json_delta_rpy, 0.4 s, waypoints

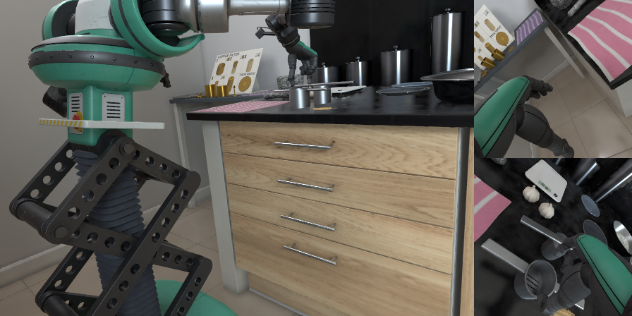R 609 -162 901, 0 -1 -100, 100 -8 0, 48, tips 15 5 121, 15 91 124, 6 43 74, -10 40 65, -22 39 59. L 431 417 937, 0 0 -100, -100 0 0, 96, tips 15 12 123, 21 -106 124, 4 -106 125, -13 -107 122, -28 -104 102. Base. Camera -387 -826 955, 68 69 -24, 69 -72 -11

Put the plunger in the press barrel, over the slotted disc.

{"right": {"position": {"x": 51.1, "y": -11.4, "z": 15.1}, "rotation": {"roll": 0.1, "pitch": 0.5, "yaw": 10.1}, "grip": 0.73, "thumb": {"thumb_x": -0.2, "thumb_y": -17.1, "thumb_z": 1.8}, "index": {"index_x": 0.0, "index_y": 14.7, "index_z": -0.6}, "middle": {"middle_x": 0.0, "middle_y": 0.0, "middle_z": 0.1}, "ring": {"ring_x": 0.0, "ring_y": 0.2, "ring_z": 0.8}, "little": {"little_x": 0.1, "little_y": 0.1, "little_z": 0.4}}, "left": {"position": {"x": 0.0, "y": 0.1, "z": -0.1}}, "base": {"forward": 0.1, "left": -0.1, "turn_left": 0.0}}
